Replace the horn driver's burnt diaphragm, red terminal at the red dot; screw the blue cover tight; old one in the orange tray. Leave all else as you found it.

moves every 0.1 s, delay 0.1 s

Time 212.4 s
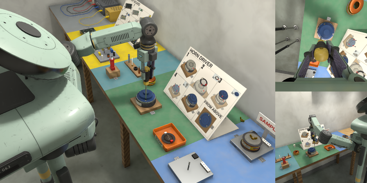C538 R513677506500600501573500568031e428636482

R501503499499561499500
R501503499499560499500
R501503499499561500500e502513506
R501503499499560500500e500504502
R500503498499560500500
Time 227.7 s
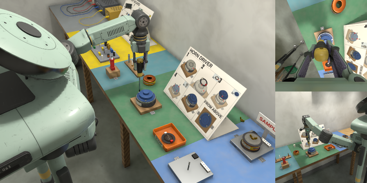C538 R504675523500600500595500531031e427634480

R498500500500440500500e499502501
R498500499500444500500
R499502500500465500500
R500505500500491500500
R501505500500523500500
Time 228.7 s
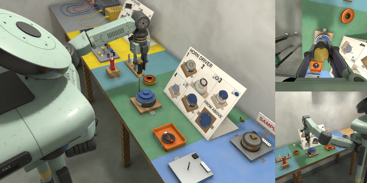C538 R504676523500600500587500549031e427639483

R501502498499561500500
R501502498499561500500
R500502498499560500500e500509503
R500502498499559500500e499499499
R500502498499560500500
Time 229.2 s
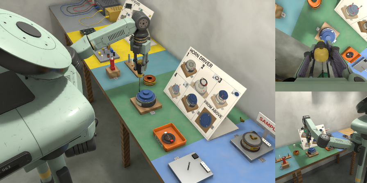C538 R505676522500600501582500442031e428645485

R499502499499560500500e499499500
R499502499499561500500e498498499
R499502499499561500500
R499502499500561501500e500501500
R499502500499561501500e499499499
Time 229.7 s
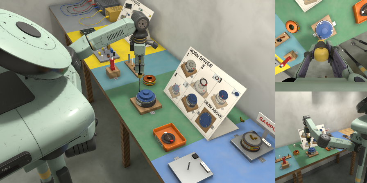C538 R504676522500600501484501401031e427645485

R498502500499561500500
R498502500499561500500e498499499
R499502500500560501500
R499502501500559501500e499499499
R499502502500559501500e500498499
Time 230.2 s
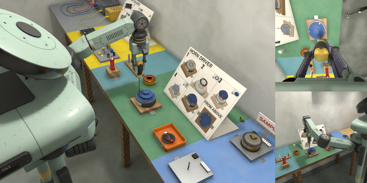C538 R504676522500600500404500473031e426645485

R499501502500557500500
R500498501500534500500
R500495500500509500500
R500495499500478500500
R500497499500453500500
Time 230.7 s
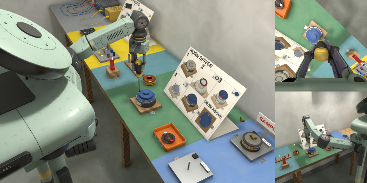C538 R503676522500600500410500544031e427645485

R501500499500442500500
R502500499500440500500
R501499499500441500500
R501499500500441500500
R501500500500440500500
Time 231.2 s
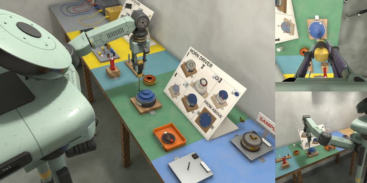C538 R504675522500600500415500447031e426638482

R502500500500440500500
R501499500500440500500e500498499
R501499501500440500500
R501501502500441500500e500503502
R501499501501441500500
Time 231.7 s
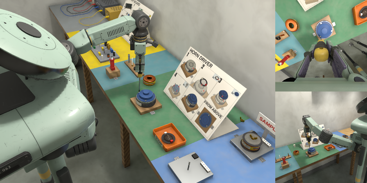C538 R505675522500600499511499401031e427634480

R500500501500440500500e500502501
R500499501500440500500e501501500
R500500502500441500500e500504502
R499499502500440500500e500500500
R499500501500439500500e499499499
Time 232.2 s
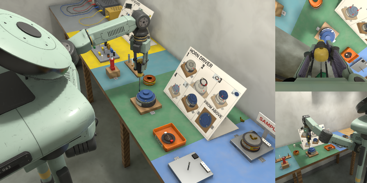C538 R505675523500600500594500465031e427635481

R499500501500440500500e499499499
R499500501500440500500e499500500
R498500500500441500500e499501500
R498500500500440500500e499501500
R498499500500445500500e499502501
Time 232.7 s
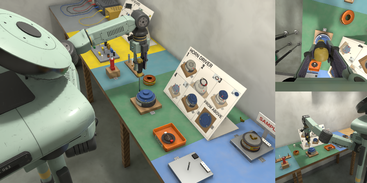C538 R504675523500600500571500570031e427635481

R499499500500465500500
R500500500500487500500
hold
hold
R500502500500500500500
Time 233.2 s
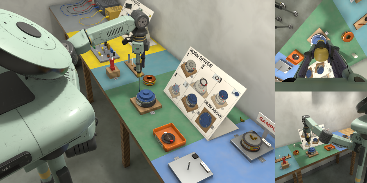C538 R504675523500600500526500597031e426635481

R500505500500504500500
R500505500500524500500
R501503500500547500500
R502502500500558500500
R502502499500561500500
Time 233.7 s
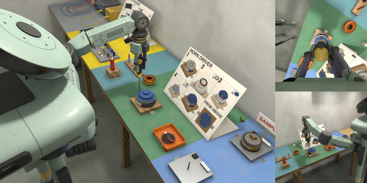C538 R504676523500600500557500582031e426638482

R502502499500560500500
R501502499499560500500
R501502499499559500500
R501502499499560500500e500504501
R500502498499561500500
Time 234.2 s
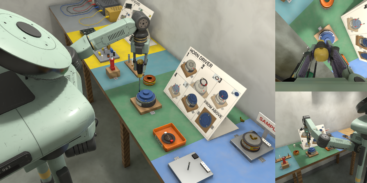C538 R505676523500600501596500473031e428644485

R500502498499561500500e499501500
R500502498499561500500e499499500
R499502498499561500500
R499502499499561500500e498499499
R499502499499559501500
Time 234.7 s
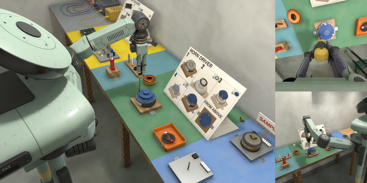C538 R505677522500600501516501401031e427645485

R499502499500559501500e500504501
R499502499500559501500e499498499
R498502500499561501500
R498502501499561500500e499499500
R498502501499560501500e499496498
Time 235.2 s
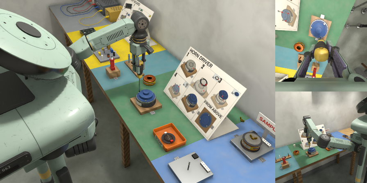C538 R504677521500600500419500441031e426645485

R499502501500561501500
R499502501500559501500e500498499
R499501501500556501500
R499498501500535500500
R500495500500509500500
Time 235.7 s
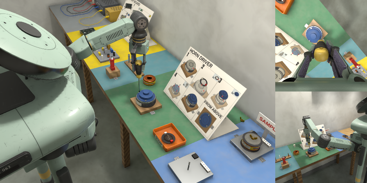C538 R503677522500600500409500542031e426644485

R501495499500477500500
R501498499500453500500
R501499499500442500500e499483493
R501500499500441500500e500488495
R501499499500440500500
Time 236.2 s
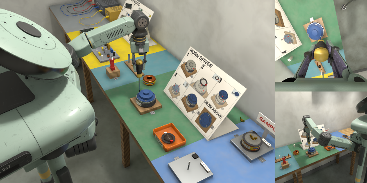C538 R504675522500600500402500478031e426640483

R501500500500441500500
R501499500500441500500
R501499500500440500500e501493497
R501500501500440499500e500498499
R502500501500441499500e501501501
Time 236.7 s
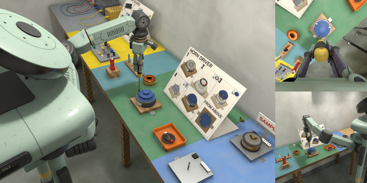C538 R504675522500600500478500403031e427635481

R501500501500441500500e501500500
R501500501500441501500e502498499
R500500501500441500500e500500500
R500499501500440500500e500500500
R499499502500440500500e500502501
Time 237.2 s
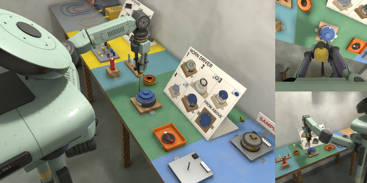C538 R505675522500600500578500437031e427634481

R499500502500441500500
R499500501500440500500e500500500
R499499500500439500500e500499500
R499500501500440500500e500498499
R498500501500440500500e499502501
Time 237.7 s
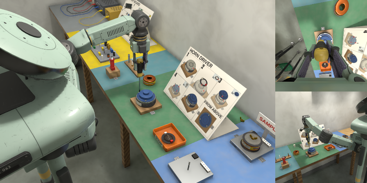C538 R504675523500600500591500542031e427634480

R498500500500440500500e499501500
R499500499500445500500e499503502
R499502499500465500500
R500505500500491500500
R500505501500522500500e501512506
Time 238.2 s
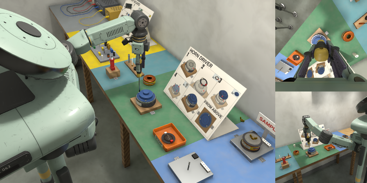C538 R504676523500600500527500596031e426635481

R502503500500547500500
R502502500500557500500e502510505
R502502500500559500500
R502502499499560500500
R501502499499560500500
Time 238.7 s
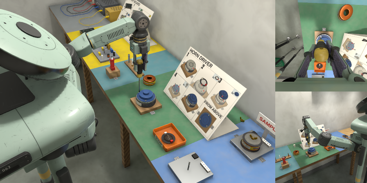C538 R504677523500600501593500538031e427640483

R501502499499559500500
R501502498499559500500e500505502
R500502498499560500500e499500500
R500502498499560500500
R500502499499561500500e500504501
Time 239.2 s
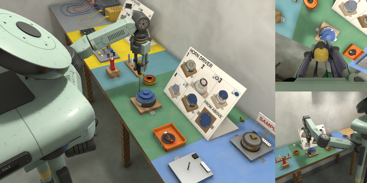C538 R505677522500600501575500434031e427644485

R500502499499560500500e498497498
R499502499499559500500e497497498
R499502498499561500500
R499502499499560501500e499501500
R499502499499560501500e499498499
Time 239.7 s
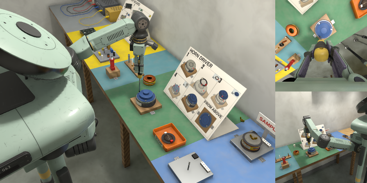C538 R504677522500600501473501404031e427645485

R498502500499561500500
R498502500499559500500e499499499
R499502501499561501500
R499502500500561501500e499498499
R499502501500561501500e499497499
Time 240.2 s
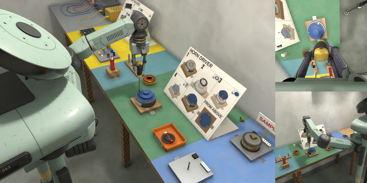C538 R504677522500600500401500483031e426645485

R499502501500556500500
R500502501500534500500
R500502501500512501500
R500502500500502500500
hold
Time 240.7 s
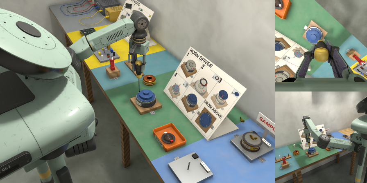C538 R503677522500600500411500546031e426645485

R500501500
R500498500
R500495500500496500500
R501495500500475500500
R501497499500453500500
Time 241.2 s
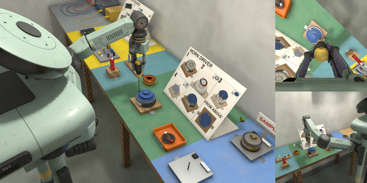C538 R503676522500600500408500539031e426645485

R501499499500443500500
R501500499500441500500
R501500499500440500500e500483492
R502500500500440500500
R501499500500440499500
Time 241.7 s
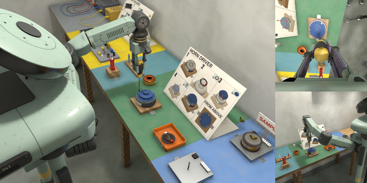C538 R504675521499600500422500438031e426638482

R501499500500441499500e500496498
R501499501500440500500e501499500
R501500501500441500500e502502502
R501500501500440500500
R501500501500439500500e501501500
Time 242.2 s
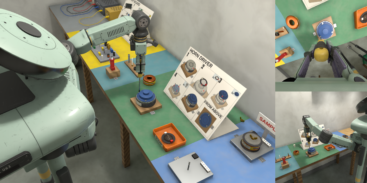C538 R505675522500600500520500402031e427635481

R500499501500439500500
R500500501500441500500e500503502
R499499501500440500500
R499501502500440500500e500504502
R499500501500440500500
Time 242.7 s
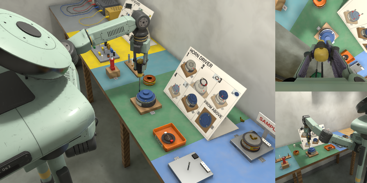C538 R504675523500600500597500477031e427634481

R499500501500442500500e499501500
R499499501500439500500e500500500
R499500500500440500500e499502501
R498499500500440500500e499500500
R498500500500444500500
